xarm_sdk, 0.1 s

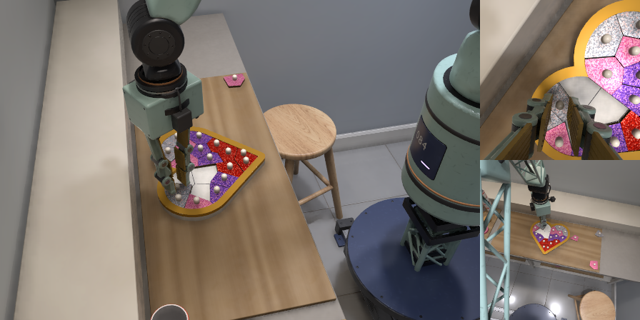R 759 46 61, 0 0 -100, -87 -49 0, 24. Base. Camera 772 752 783, -15 -70 -70, -98 22 -1
arm.set_servo_cartesian([758.8, 46.4, 61.3, -179.8, 0.1, -60.8])
arm.set_gripper_position(116)
base.move(0.0, 0.0, 0.0)

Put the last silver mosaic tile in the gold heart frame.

arm.set_servo_cartesian([758.4, 42.9, 75.9, -179.8, 0.1, -61.1])
base.move(0.0, 0.2, 0.0)
